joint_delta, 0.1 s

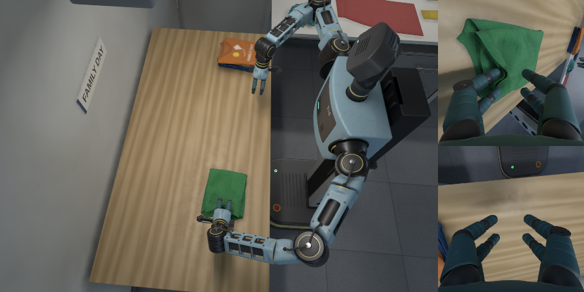R joints 100 89 -113 136 87 -73 -38, 332 -271 911, 2 17 -99, 11 98 17, 41, tips 18 -29 131, 19 28 131, -19 28 131, -19 -28 131. L joints 71 66 -96 77 -45 69 -104, 461 294 853, -7 -69 -72, -8 -72 69, 34, tips 18 25 131, 19 -25 131, -19 -25 131, -19 25 131. Torso joints 697. Base. Camera 462 600 2039, 3 -44 -90, -100 -6 0

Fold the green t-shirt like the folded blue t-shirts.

R499500499500499501500501t500500500i500500500m500500500r500500500 L562525476565416490585501t500500500i500500500m500500500r500500500
